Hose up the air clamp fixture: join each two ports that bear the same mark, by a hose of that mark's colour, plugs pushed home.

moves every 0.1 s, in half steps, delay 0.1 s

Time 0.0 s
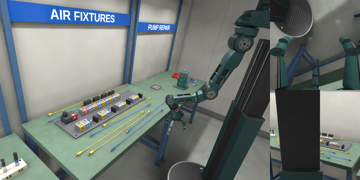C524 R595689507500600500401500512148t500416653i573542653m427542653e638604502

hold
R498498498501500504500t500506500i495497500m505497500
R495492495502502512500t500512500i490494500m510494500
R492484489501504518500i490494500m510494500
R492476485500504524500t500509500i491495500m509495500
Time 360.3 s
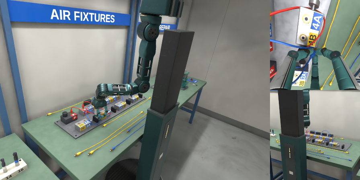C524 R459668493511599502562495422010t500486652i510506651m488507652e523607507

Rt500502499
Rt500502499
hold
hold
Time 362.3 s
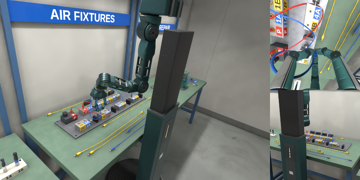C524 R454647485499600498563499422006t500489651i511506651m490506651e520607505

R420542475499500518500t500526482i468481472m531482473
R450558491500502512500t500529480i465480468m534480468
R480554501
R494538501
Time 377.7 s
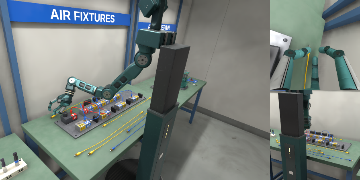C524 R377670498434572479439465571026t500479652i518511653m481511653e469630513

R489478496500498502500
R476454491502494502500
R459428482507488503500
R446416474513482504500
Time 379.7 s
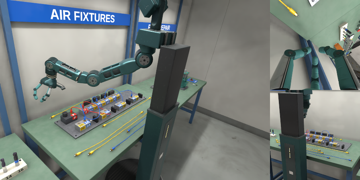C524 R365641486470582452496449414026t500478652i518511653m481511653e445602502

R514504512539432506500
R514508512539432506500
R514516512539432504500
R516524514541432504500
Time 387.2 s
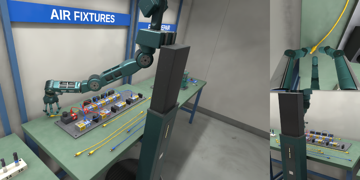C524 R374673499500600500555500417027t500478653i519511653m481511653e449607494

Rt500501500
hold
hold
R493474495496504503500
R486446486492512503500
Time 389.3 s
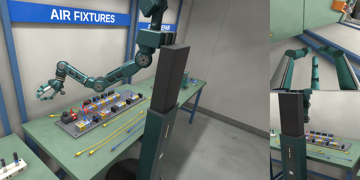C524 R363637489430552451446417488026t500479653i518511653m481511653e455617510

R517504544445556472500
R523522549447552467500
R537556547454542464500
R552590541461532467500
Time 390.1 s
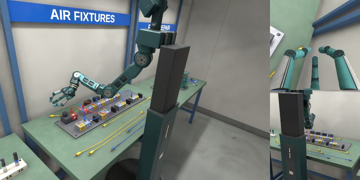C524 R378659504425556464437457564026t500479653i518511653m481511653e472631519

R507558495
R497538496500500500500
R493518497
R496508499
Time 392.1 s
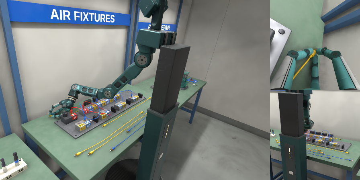C524 R374679500424556466439458568010t500486652i510506650m487507652e471630517

hold
R500498502
R500494502
R500484500t500506497i501501501m508495496
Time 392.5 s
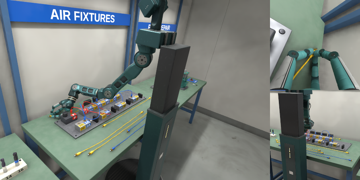C524 R374679500424556466439459568004t500487652i503502647m488507652e471630517

R500472500t500503499i504502503m504497498
R500464500t500502499i505503503m503498499
R500462500
R500470500
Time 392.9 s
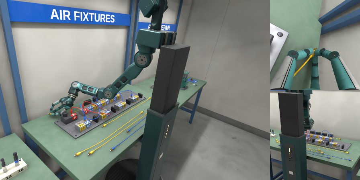C524 R374673500424556467439459568008t500486652i507504650m487507652e472631517

R500478500
hold
R498496500
hold
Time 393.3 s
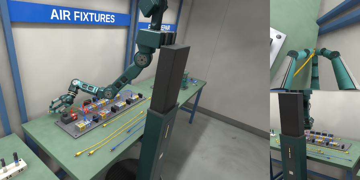C524 R374669500424556466439459568009t500486652i508505650m487507652e472631517

hold
R488474500499504496500
R474446502499508494500
R454414505498514488500t500503499m505497498
R448404506498522484500m504497498
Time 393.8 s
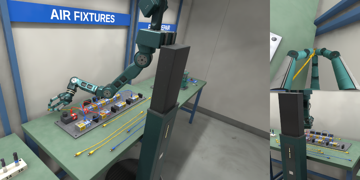C524 R372664500425557468440460570009t500486652i508505650m487507652e469629517

R466428501501538490500
R495476495502552498500
R529528492503546506500
R547558491504530514500
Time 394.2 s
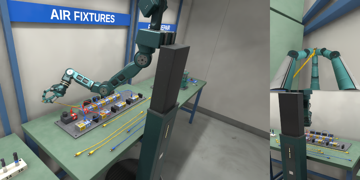C524 R365651501423563488457464583009t500486652i508505650m487507652e465626514

R547562493504516514500
R536544497503508510500
R518522499501504506500
hold
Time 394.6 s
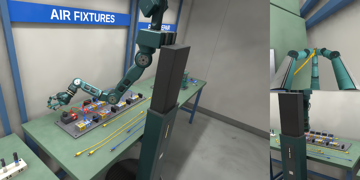C524 R373661500418557501473459587009t500486652i508505650m487507652e480637509

hold
hold
hold
R502494500
R502482500e500484500
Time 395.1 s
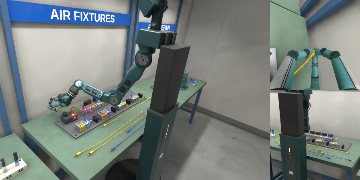C524 R374662500417556502474459587009t500486652i508505650m487507652e481638509

R500468500e500466500
R500456500e498454500
R500448500e498454500
R500444500e498454500
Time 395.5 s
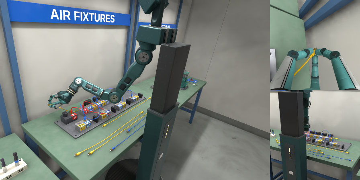C524 R374656500417556502474459587009t500486652i508505650m487507652e481632509

R500450500e498454500
R500454500e500456500
R500458500e500456500
R500454500e500456500
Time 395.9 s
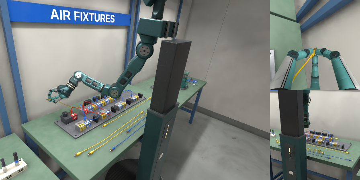C524 R374645500417556502474459587009t500486652i508505650m487507652e481622509

R500456500e500456500
R500456502e500456500
R500460502e500456500
R500456500e500456500
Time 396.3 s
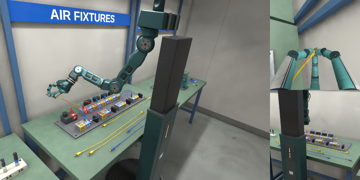C524 R374636500417556502474459587009t500486652i508505650m487507652e481613509

R500458500e500458500
R500458500e500458500
R500460500e500458500
R500468500e502460500
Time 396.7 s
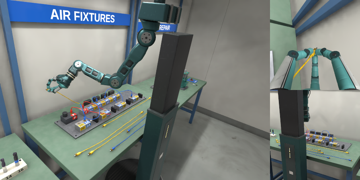C524 R374627500417556502474459587009t500486652i508505650m487507652e481604509

R502480500e504470499
hold
Rm503497498
Rm503497498
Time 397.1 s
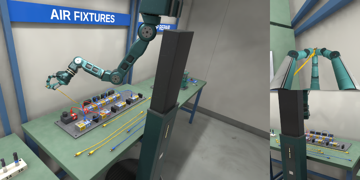C524 R374622500417556502474459587009t500486652i508505650m487507652e482598509

R498498500m503497498
Rm503496498
R507496503504498499500m503496498
R522490511510494503500m503496498
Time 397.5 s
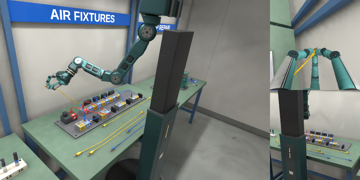C524 R374622500417556502474459587009t500486652i508505650m487507652e481598509

R546486524519486503500m503496498
R575494540531478506500m503496498
R601504552544470508500m504496498
R618510559550464509500t500505498i498499499m505495497
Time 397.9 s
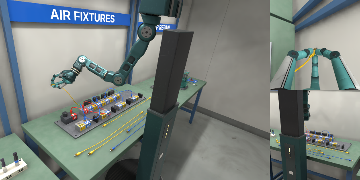C524 R383621505416554501467447578009t500486652i508505650m487507652e488601510

R627510564552462507500t500506497i497498498m506495496
R629512564553462504500i496498498m507494496
R629512564553464502500t500507497i496498498m508494496
R628512562551464501500t500507496i497498498m509493495
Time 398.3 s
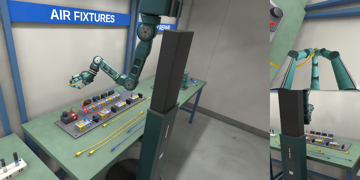C524 R408623518413549497455422544006t500486652i506503649m488507652e508607509

R630512562550462497500m509493495
R630512562550462495500m509493495
R630512560547462491500m508493495
R630514558547462487500m508493495
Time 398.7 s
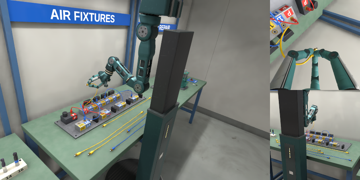C524 R435625531415551491448414501004t500486651i503502647m488507652e524608503

R629516554544464481500m508493495
R631522550539464474500t500507497m508493495
R632526543534464467500m508493495
R633530535528466459500m508493495
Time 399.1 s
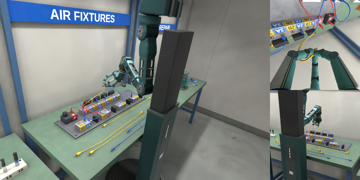C524 R462629542425564486444426462004t500486651i503502647m488507652e528606493

R635530527523470452500m508493495
R636530516514474445500m508493495
R629536513507480438500m508493496
R612554518496488432500m508493496
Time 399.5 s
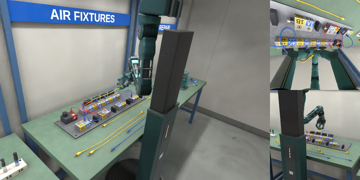C524 R490635548452586484436453438004t500486652i503502647m488507652e526606490

R582572532488496433500m507493496
R544586554486502443500m508493495
R515592560488504459500m507493495
R501586546493504477500m507493495
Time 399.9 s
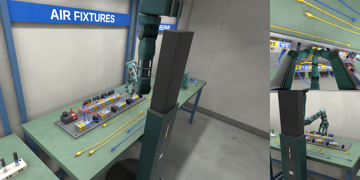C524 R509649554494597477425480437004t500486652i503502647m488507652e524607498

R498570525496502488500m507493495
R499548510m507493495
R499528506m507493495
R499514504t500507497i501501501m505494496
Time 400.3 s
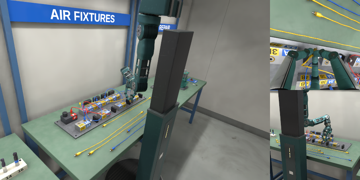C524 R510664561504596472422486439004t500486652i503502647m488507652e520608506

Rt500504499i504503503m502496499
R500502502t500503499i505503503m501497499
Rm501496499
Rm501496498
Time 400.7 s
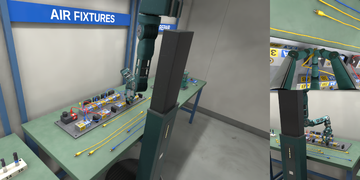C524 R509666561504596473422486439007t500486652i506503649m488507652e520608506

Rm502496498
Rm502496498
Rm502496499
Rm502496499
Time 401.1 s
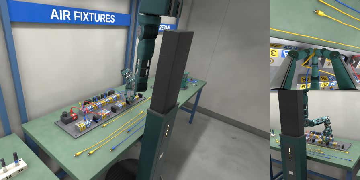C524 R510666561504596473422486439009t500486652i508505650m487507652e520608506

Rm502496499
R500502500t500502499i501501501m501497499
R498506502500502500500m501497499
R498510502m501497499
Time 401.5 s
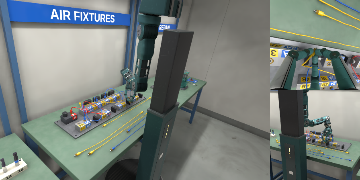C524 R510666561504596473422486439009t500486652i508505650m487507652e520608506

R499508504m501497499
R499508506m501497499
R497510508m501497499
R497510508m501497499
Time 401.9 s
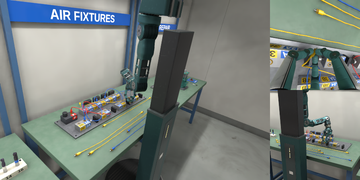C524 R509667561504596473421486440009t500486652i509505651m487507652e520608507

R499508508i501501500m501497499
R499504506m501497499
Ri498499499m501498500
Rm500499500
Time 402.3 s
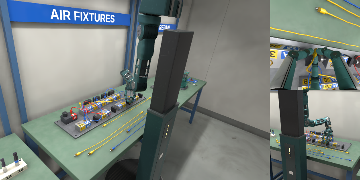C524 R509669563504596473421486440011t500487652i512507652m487507652e520608507

Rt501500500m500499500
Rm501499500
Rm501499500
Ri499499499m502499499
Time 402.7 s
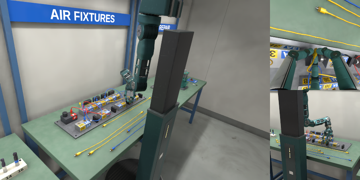C524 R509669563504596473421486440011t500486652i512507652m487507652e520608507

Rt500505498i493496497m507496496
Rt500513494i484491490m517490490
Rt500520488i475485481m525485481
Rt500520487i474485479m526485480
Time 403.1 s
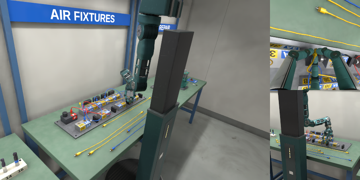C524 R509669563504596473421486440008t500488651i511506651m489507651e520608507

Ri474485480
Rt500519488
R499494496
R502480488
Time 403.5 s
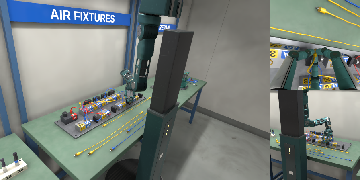C524 R509669563504596473421486440006t500489650i510506651m489506651e519608507

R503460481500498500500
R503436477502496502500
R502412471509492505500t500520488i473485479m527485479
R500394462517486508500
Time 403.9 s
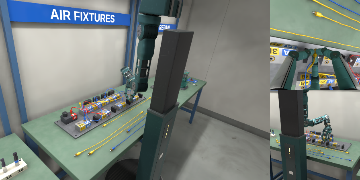C524 R509661560504596474422487439006t500489650i510506651m489506651e521608504

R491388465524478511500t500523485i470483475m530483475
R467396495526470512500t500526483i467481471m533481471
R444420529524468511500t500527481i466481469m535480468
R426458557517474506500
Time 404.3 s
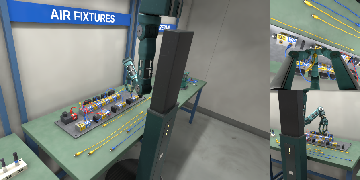C524 R507639555499599490433492426006t500489650i509505650m489506651e526607496

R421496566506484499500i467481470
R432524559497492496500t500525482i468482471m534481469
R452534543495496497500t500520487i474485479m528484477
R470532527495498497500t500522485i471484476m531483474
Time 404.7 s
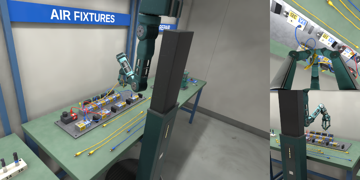C524 R492636567500600496444497418006t500490650i509505650m489506651e518608508

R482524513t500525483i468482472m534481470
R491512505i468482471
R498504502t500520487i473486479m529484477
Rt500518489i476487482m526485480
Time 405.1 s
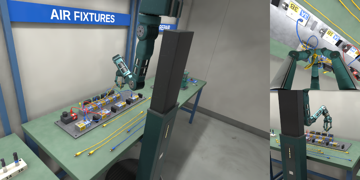C524 R487641570501600494444496417006t500490650i509505650m489506651e515607512

Ri476487482
R500502500i476487482
R500514498e500514500
R500532498e498532502
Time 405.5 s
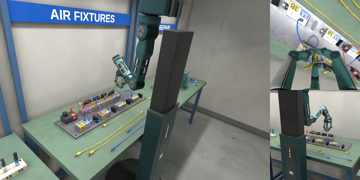C524 R487641571501600494444496417006t500489650i509505650m489506651e515607512

R500542500e498544502
R500540502e498544502
R500530502i476487482e498534502
R500516500i476487482
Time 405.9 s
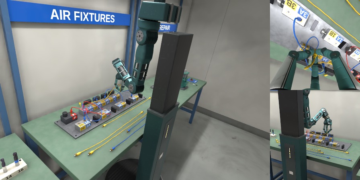C524 R487649571501600494444496417006t500489650i509505650m489506651e515615512

Ri476488482
Ri476488482
Ri475488482
Ri475488482
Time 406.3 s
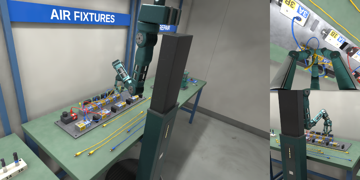C524 R487651571501600494444496417006t500489650i509505650m489506651e515617512

R500500500i475488482
Ri475488482
R500492500i475488482
R497470505502496502500i475488482
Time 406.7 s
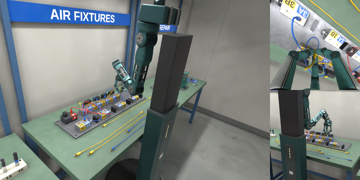C524 R487651571501600494444496417006t500489650i509505650m489506651e515617512

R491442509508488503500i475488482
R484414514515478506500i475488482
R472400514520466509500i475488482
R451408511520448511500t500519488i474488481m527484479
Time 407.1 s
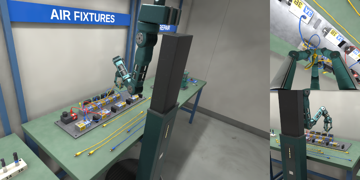C524 R485640572499600500451499413006t500489650i509505650m489506651e513617514

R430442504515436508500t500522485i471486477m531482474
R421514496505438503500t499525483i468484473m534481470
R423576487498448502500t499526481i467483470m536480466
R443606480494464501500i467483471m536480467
